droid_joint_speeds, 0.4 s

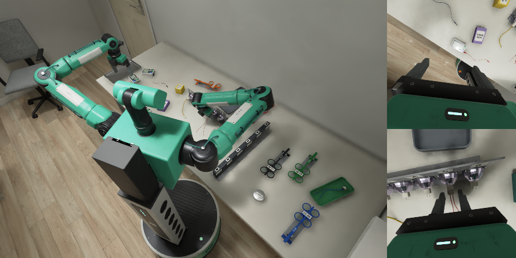R joints 94 23 -110 115 -112 81 -61, 520 -64 49, 31 -13 -94, -39 -92 0, 33. L joints -9 116 21 108 118 -92 25, 463 467 331, 0 0 -100, 0 -100 0, 110. Torso joints 544. Camera -370 -512 1170, 52 35 -78, 41 -90 -13

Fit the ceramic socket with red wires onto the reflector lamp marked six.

[-0.01, 0.00, -0.01, -0.02, -0.01, -0.01, 0.00, 0.70, 0.00, 0.00, 0.00, 0.00, 0.00, 0.00, 0.00, 0.00, 0.000]
